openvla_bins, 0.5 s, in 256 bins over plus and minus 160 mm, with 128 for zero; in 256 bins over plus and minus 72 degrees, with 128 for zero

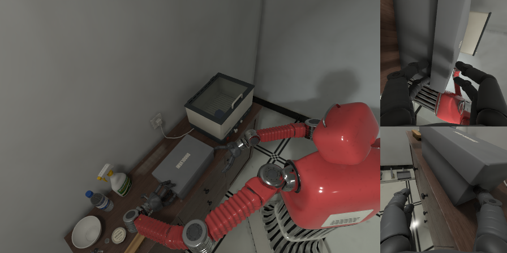R 164 197 1181, -78 58 26, -44 -79 43, 125, tips 18 -74 147, 18 68 149, -18 74 147, -18 -74 147. L -96 320 1037, 67 -42 61, -7 -85 -52, 52, tips 18 30 147, 18 -38 147, -18 -37 146, -18 31 147. Camera 1103, -16 -61 -78

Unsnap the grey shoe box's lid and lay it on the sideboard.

129 128 128 128 128 128 225 128 128 128 128 133 127 128 128 128 128 128 128 130 131 127 136 119 133 72 128 122 128 128 132 128 128 130 127 128 122 128
